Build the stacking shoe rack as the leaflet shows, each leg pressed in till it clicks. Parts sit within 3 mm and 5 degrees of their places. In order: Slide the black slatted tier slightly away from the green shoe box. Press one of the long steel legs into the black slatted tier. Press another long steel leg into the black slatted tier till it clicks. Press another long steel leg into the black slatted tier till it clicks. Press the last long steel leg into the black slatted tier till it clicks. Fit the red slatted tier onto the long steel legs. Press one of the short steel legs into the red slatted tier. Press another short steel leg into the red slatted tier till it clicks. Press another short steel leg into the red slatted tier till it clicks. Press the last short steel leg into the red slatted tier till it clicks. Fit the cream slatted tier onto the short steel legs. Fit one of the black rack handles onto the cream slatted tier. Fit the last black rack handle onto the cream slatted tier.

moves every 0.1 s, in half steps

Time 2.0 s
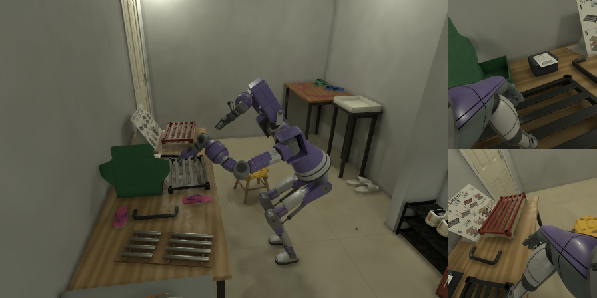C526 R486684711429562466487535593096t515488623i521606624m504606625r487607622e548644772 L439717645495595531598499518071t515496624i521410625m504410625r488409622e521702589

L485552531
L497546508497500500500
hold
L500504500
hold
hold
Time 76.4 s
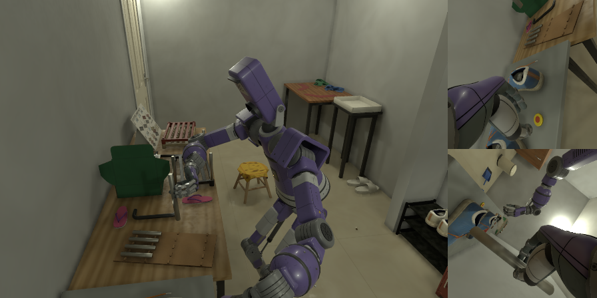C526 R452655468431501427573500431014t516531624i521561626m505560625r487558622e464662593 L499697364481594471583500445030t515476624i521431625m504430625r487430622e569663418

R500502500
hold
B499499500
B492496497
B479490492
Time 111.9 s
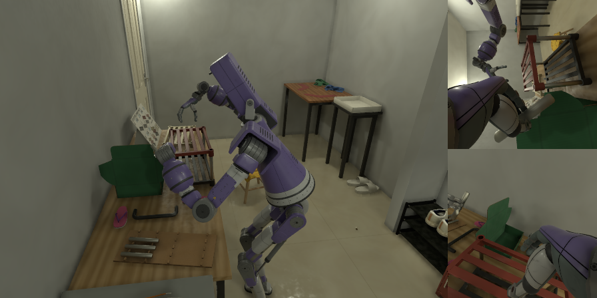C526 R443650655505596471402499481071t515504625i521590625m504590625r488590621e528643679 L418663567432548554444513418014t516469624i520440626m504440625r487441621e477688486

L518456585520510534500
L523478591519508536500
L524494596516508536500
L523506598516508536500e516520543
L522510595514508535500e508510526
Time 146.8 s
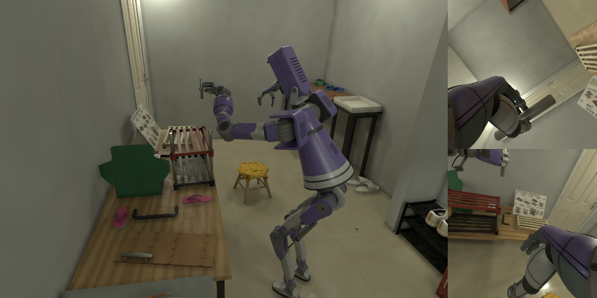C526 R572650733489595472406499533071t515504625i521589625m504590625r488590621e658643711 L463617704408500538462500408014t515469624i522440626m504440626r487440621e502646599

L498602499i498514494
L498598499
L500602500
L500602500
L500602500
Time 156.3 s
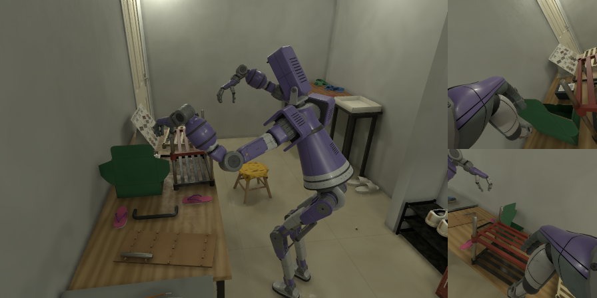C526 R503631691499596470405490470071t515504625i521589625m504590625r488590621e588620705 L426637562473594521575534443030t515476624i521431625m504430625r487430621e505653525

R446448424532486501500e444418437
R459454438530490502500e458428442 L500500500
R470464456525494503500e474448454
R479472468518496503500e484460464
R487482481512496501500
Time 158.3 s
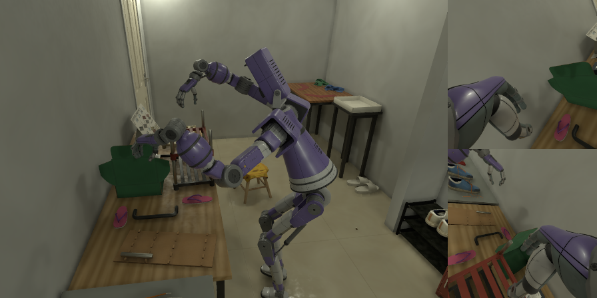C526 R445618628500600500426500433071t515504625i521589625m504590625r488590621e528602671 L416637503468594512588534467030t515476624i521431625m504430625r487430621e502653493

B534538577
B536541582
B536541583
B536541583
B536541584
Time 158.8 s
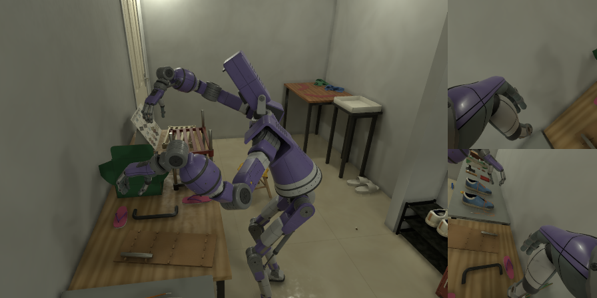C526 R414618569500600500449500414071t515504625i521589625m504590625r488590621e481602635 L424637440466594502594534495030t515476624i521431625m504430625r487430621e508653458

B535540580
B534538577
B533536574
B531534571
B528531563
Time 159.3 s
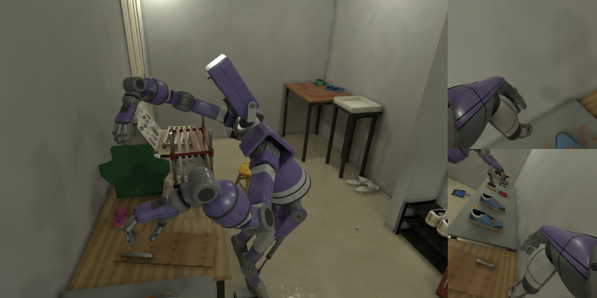C526 R402618508500600500475500403071t515504625i521589625m504590625r488590621e448602589 L447637388467594493592534520030t515476624i521431625m504430625r487430621e524653427

B525527555
B522524549
B518519540
B515515532
B510510522
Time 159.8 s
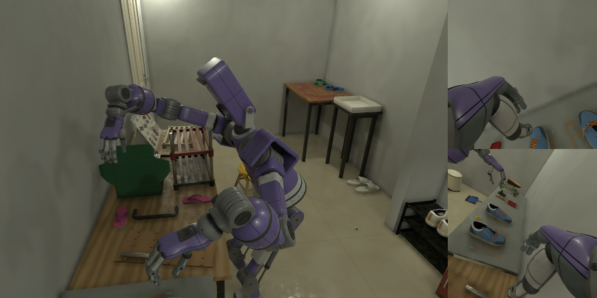C526 R403618474500600500490500400071t515504625i521589625m504590625r488590621e435602558 L466637362468594488588534534030t515476624i521431625m504430625r487430621e537653411

B506505512
hold
hold
hold
hold
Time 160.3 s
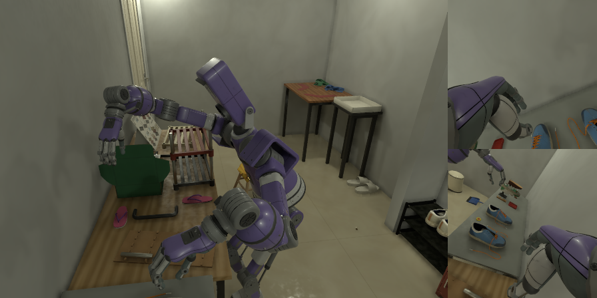C526 R403618472500600500491500400071t515504625i521589625m504590625r488590621e434602555 L467637360468594487587534535030t515476624i521431625m504430625r487430621e539653409

hold
hold
hold
R500528500t500501500i500498500m500498500r500497500
R500558500t500506500i500492500m500492500r500492500
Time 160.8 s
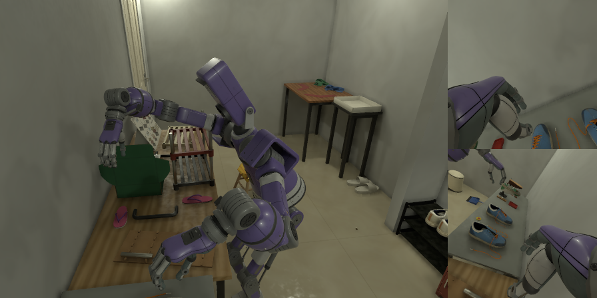C526 R403622471500600500491500400069t515504625i521588625m504588625r488588621e433603555 L468637360468594487587534535030t515476624i521431625m504430625r487430621e539653409

R498588499t500511500i500488500m500488500r500487500
R498604499t500511500i500488500m500488500r500488500
R500612500t500510500i500488500m500488500r500488500e479554532
R500612500t500509500i500495500m500495500r500495500e482552524
R500610500t500509500i500495500m500495500r500495500e488552523
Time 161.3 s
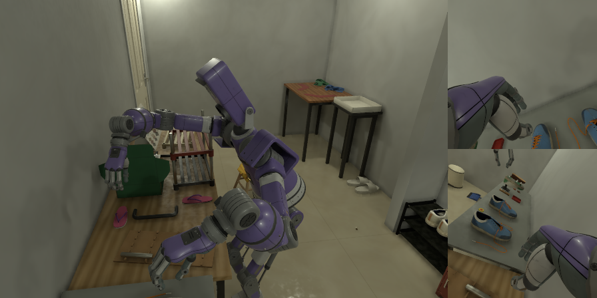C526 R403646471500600500491500400039t515518625i521572626m504572626r488572621e428616563 L467637360468594487587534535030t515476624i521431625m504430625r487430621e539653409

R500616500t501505499i500495499m500497499
R498610499t500501500i500498500m500498500r500498500
R500616500t500505499i500497500m500498500
R500610500t501516496i500492498m500496499e496552505
R500612500t500504500i500498500m500499500e499550502
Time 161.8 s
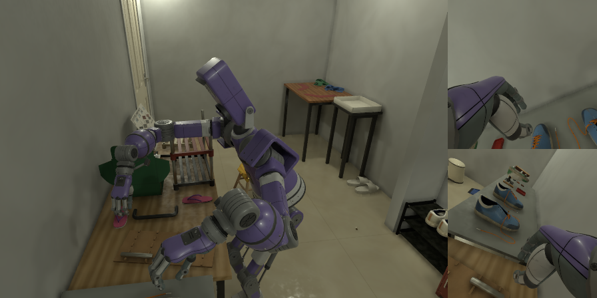C526 R403679471500600500491500400018t515532622i521564624m504567625r488570621e426632566 L467637360469594487587534535030t515476624i521431625m504430625r487430621e539653410

R500612500t500496501i500503500m500501500e501554498
R498612499e505558494
R498612499t500495501e507558490
R498610499e511556488
R500614500e513560485
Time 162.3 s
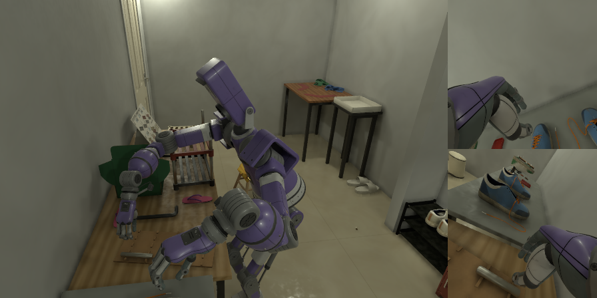C526 R403709471500600500491500400029t515525625i521569625m504569625r488570621e427646564 L468637360469594487587534535030t515476624i521431625m504430625r487430621e539653409

R500610500e517558480
R500592500e516550482
R500566500
R502536501
R500512500
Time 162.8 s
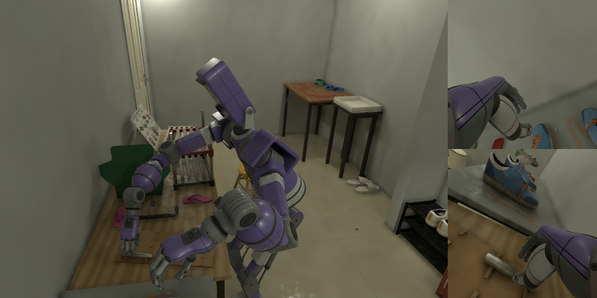C526 R403727471500600500491500400030t515524625i521569625m504569625r488570621e431658560 L467637360469594487587534535030t515476624i521431625m504430625r487430621e539653409

hold
hold
R500512500
R500526500
R502536501
R500538500
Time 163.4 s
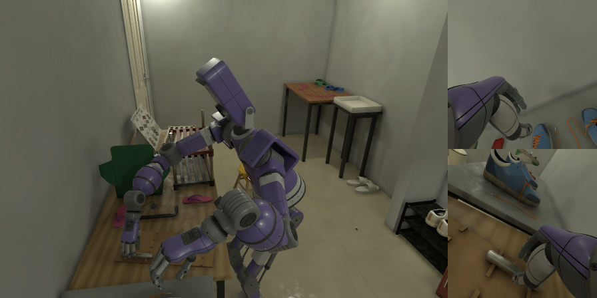C526 R403732471500600500491500400030t515525625i521569625m504569625r488570621e432661559 L468637360469594487587534535030t515476624i521431625m504430625r487430621e539653409

R500532500500498500500
R500524500
R500512500
hold
hold
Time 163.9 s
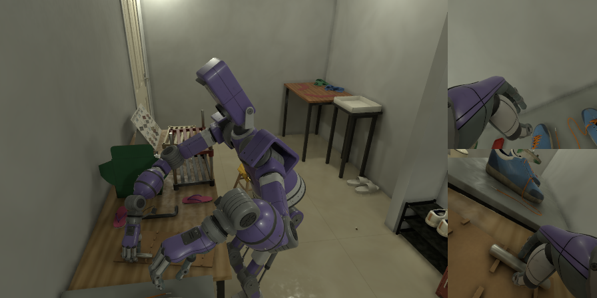C526 R403737471500600500492500400030t515524625i521569625m504569625r488570621e434664557 L468637360469594487587534535030t515476624i521431625m504430625r487430621e539653409

Rt500504499i500499500m500498500r500498500
Rt500506500i500497501m500495501r500495500
Rm500495500
Rt500504500i500496500m500495500r500495500
Rt500505500i500494500m500494500r500495500
Rt500505500i500494500m500495500r500495500
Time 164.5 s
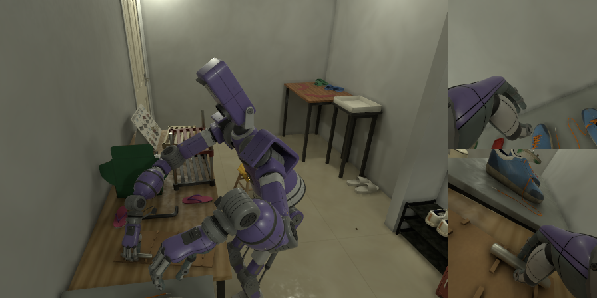C526 R403737471500600500492500400020t515530625i521565626m504563625r488564621e434664557 L468637360469594487587534535030t515476624i521431625m504430625r487430621e539653409

Rt500500499i500494500m500500499r500495500
Rt500503499i500498499m500498499r500494500
Rt501514496i500494497m500495498r500499500
Rt502525492i500489496m500493498r500497499
Rt503530489i499486495m500492497r501496498
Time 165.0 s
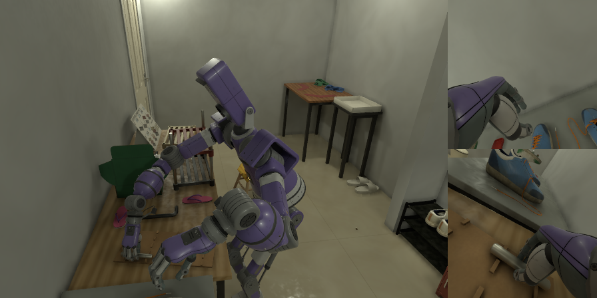C526 R403737471500600500492500400015t515531625i521561625m504561625r487560622e434664557 L468637360469594487587534535030t515476624i521431625m504430625r487430621e539653409

hold
Ri499485495
Rm501491497
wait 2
R500474500
R500444500
R502412501e473446527
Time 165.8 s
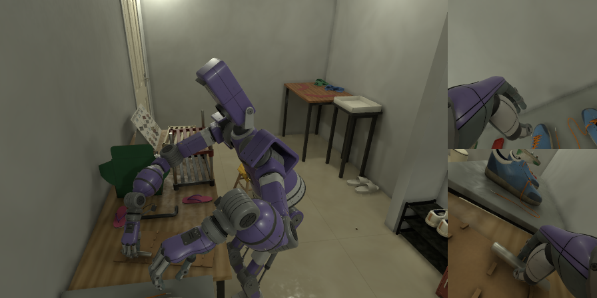C526 R403731471500600500492500400014t516531625i521561626m504560626r488559622e432661559 L467637360469594488587534535030t515476624i521431625m504430625r487430621e539653409

R508398503e473436530
R509390504e476434530
R512388504
R512392504
R509390504
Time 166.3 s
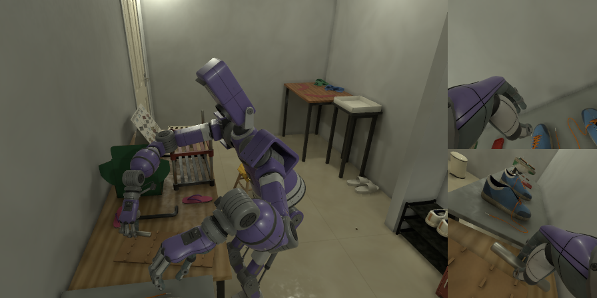C526 R406703472500600500492500400014t516532625i521561626m504560626r488559621e427645567 L468637360468594488587534535030t515476624i521431625m504430625r487430621e539653409

R509388504
R509390504t500528489i499485494m500492496r500497499e494438508
R510386503
R514392505
R521392508
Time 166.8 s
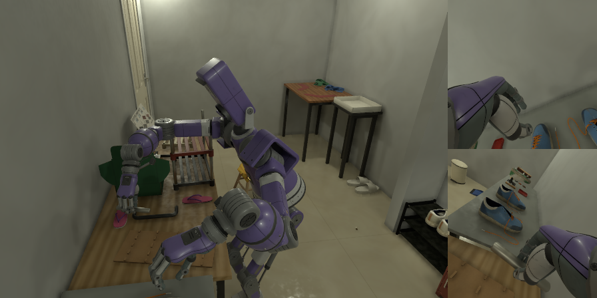C526 R408674473500600500492500400014t516532625i521561625m504560625r488559621e425630570 L468637360469594487587534535030t515476624i521431625m504430625r487430621e539653409

R531400512e503442512
R555424523e504448528
R581446531e505460541
R598472539
R601486541
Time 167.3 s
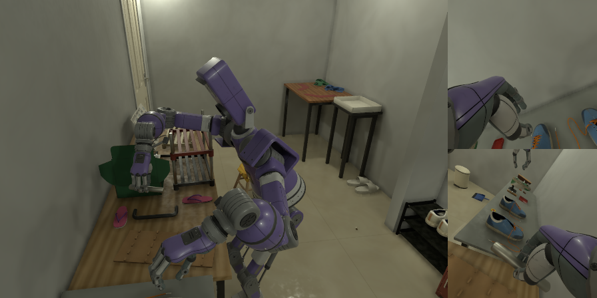C526 R425656480500600500492500400014t516532625i521561625m504560625r488559621e427618578 L468637360468594487587534535030t515476624i521431625m504430625r487430621e539653410

R604496541
R601496538
R584496534e506482519
R560496523e506482512
R535498513501500498500
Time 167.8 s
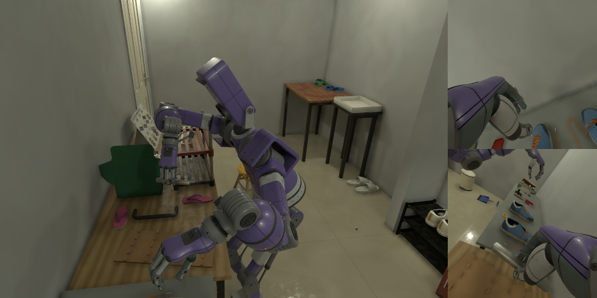C526 R448655489499600500492500400014t516532625i521561625m504560625r488559621e428614585 L468637360469594487587534535030t515476624i521431625m504430625r487430621e539653409

hold
hold
hold
Rt499527489m501491496 B499499500
B492496499
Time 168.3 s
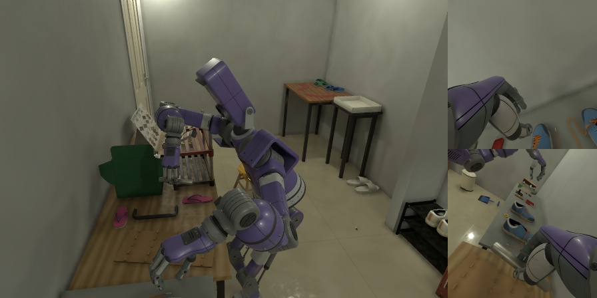C526 R449654490500600500492500400014t516531625i521561625m504560625r488559621e428614585 L468637360469594487587534535030t515476624i521431625m504430625r487430621e539653409

B479490496
B465483494
B455478493
B450475492
B451476492
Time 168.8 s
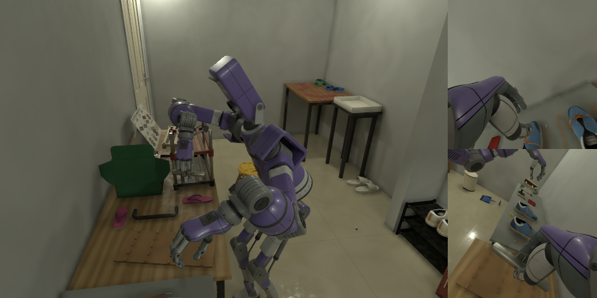C526 R462654507500600500490500401014t515532625i521561625m504560625r488559622e443614603 L478637377468594488588534533030t515476624i521431625m504430625r487430621e550653424

B457479493
B470486495
B485493497
B497498499
B502498499
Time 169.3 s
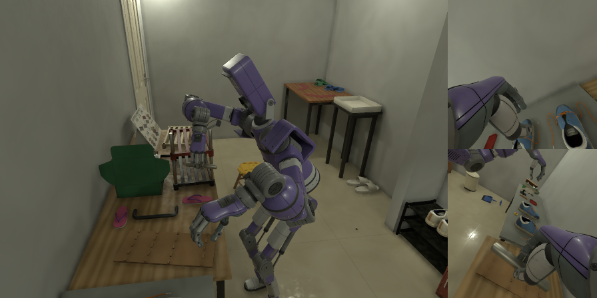C526 R473654520500600500488500401014t515532625i521561625m504560625r488559622e454614616 L486637390468594488588534532030t515476624i521431625m504430625r487430621e559653436

B502495499
B500491498
B498488497
B497486496
B497483496
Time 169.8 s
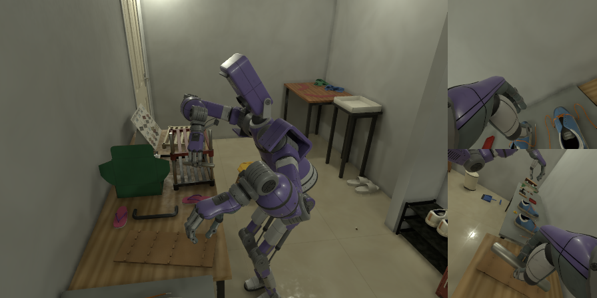C526 R470654525500600500487500401014t515532625i521561625m504560625r488559622e453614621 L482637394468594489589534531030t515476624i521431625m504430625r487430621e556653440

B497480495
B497478495
B497476494
B497474493
B497471493
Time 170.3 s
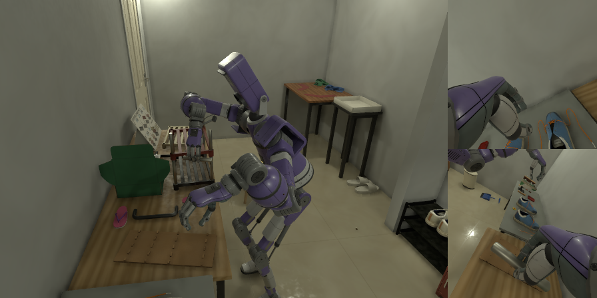C526 R467654538500600500485500401014t515532625i521561625m504560625r488559622e452614635 L476637408468594490589534529030t515476624i521431625m504430625r487430621e551653452

B497469493
B496467492
B496466491
B496465491
B496463491
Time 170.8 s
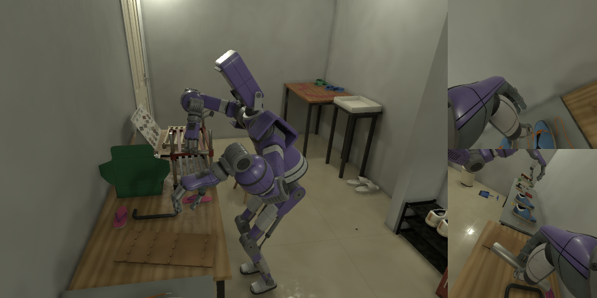C526 R462654558500600500482500402014t515532625i521561625m504560625r488559622e450614655 L468637427467594491590534527030t515476624i521431625m504430625r487430621e544653470

B496462490
B495460490
B495461490
B495459490
B495460490
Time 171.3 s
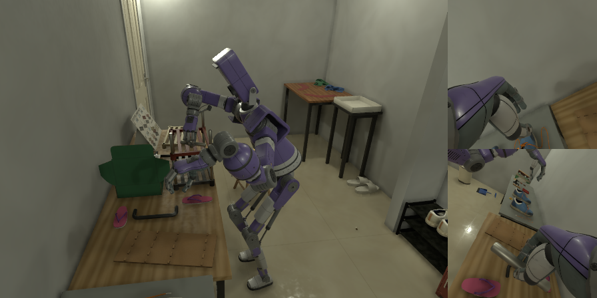C526 R458654580500600500479500402014t515532625i521561625m504560625r488559622e449614680 L459637449467594492591534524030t515476624i521431625m504430625r487430621e536653491

B495459490
B495459490
Rt498527490i500486495m500490495r500496498 B495459490
B495460490
B495460490
